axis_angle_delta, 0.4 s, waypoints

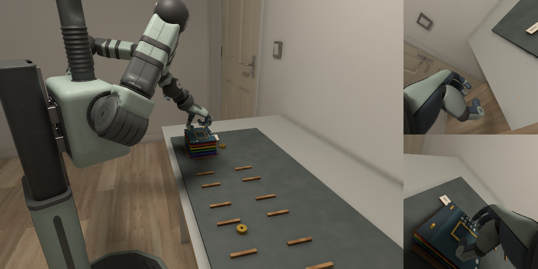R 427 -43 104, 5 10 -99, 91 -41 1, 29, tips 13 11 90, 13 68 91, 5 37 62, -8 34 55. L 501 278 136, 0 0 -100, -99 17 -1, 15, tips 14 -20 91, 14 -59 92, 5 -36 62, -8 -34 55. Base. Camera -121 -791 469, 55 74 -39, 80 -60 -2

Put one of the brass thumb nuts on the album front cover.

right position: 0.0 0.0 2.1; rotation: -0.71 0.00 -0.71 0.7; gripper: 2.9; thumb: -0.1 0.0 0.0; index: 0.0 0.0 0.0; middle: 0.0 0.0 -0.1; ring: 0.0 0.0 0.0
left position: 0.0 0.0 0.0; rotation: 0.15 0.21 -0.97 1.0; thumb: 0.0 0.0 0.0; middle: 0.0 0.0 0.0; ring: 0.0 0.0 -0.1
base: 0.0 0.0 0.0
